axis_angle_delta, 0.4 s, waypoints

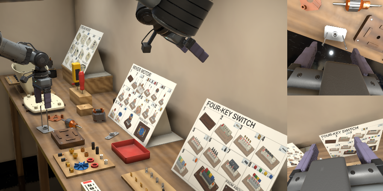R 471 -281 480, 74 -16 -65, -28 -95 -9, 94. L 352 520 136, 0 0 -100, -5 -100 0, 89. Base. Camera -417 -1061 720, 63 72 -31, 75 -66 0

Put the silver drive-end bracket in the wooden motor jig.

right position: 0.0 0.0 0.0
left position: 0.0 0.0 -3.7; rotation: 0.18 0.74 0.65 0.3; gripper: 8.8
base: 0.0 0.0 0.0
